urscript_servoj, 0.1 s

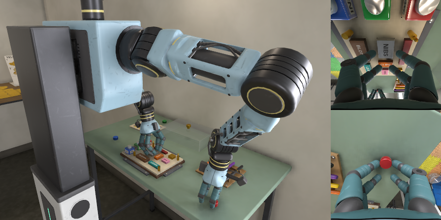R joints 53 88 -111 125 -124 42 31, 223 -318 19, -4 14 -99, -96 -29 0, 24, tips 19 -20 131, 19 20 131, -19 18 131, -19 -18 131. L joints 60 31 -108 115 -130 58 93, 282 7 42, -1 -28 -96, 100 -2 0, 41, tips 19 29 131, 19 -28 131, -19 -16 128, -19 15 128. Torso joints 781. Base. Camera -318 -652 557, 67 66 -35, 70 -71 0
servoj([0.9235, 1.5331, -1.9331, 2.1820, -2.1606, 0.7345, 0.5496]) # right
rq_move(201) # right
set_thumb([0.019, -0.020, 0.131]) # right
set_index([0.019, 0.020, 0.131]) # right
set_middle([-0.019, 0.018, 0.131]) # right
set_ring([-0.019, -0.018, 0.131]) # right
servoj([1.0403, 0.5497, -1.8783, 2.0111, -2.2726, 1.0064, 1.6216]) # left
rq_move(162) # left
set_thumb([0.019, 0.029, 0.131]) # left
set_index([0.019, -0.028, 0.131]) # left
set_middle([-0.019, -0.016, 0.128]) # left
set_ring([-0.019, 0.015, 0.128]) # left
set_torso([0.781])
set_base([0.000, 0.000, 0.0000])

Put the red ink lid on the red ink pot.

servoj([0.9250, 1.5367, -1.9319, 2.1858, -2.1584, 0.7371, 0.5476]) # right
rq_move(237) # right
set_thumb([0.019, -0.018, 0.131]) # right
set_index([0.019, 0.018, 0.131]) # right
set_middle([-0.019, 0.015, 0.131]) # right
set_ring([-0.019, -0.014, 0.131]) # right
servoj([1.0992, 0.5907, -1.8494, 2.0959, -2.2251, 1.0569, 1.6668]) # left
set_thumb([0.019, 0.028, 0.131]) # left
set_middle([-0.019, -0.026, 0.131]) # left
set_ring([-0.019, 0.026, 0.130]) # left
set_base([0.000, 0.000, -0.0003])
